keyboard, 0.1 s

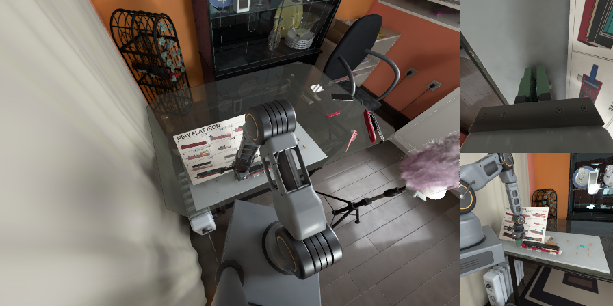R 45 798 346, -9 99 -4, -38 0 92, 6. Base. Head 12 58. Camera 828, 0 85 53, 100 0 0

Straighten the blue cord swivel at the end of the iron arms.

> j1 x6
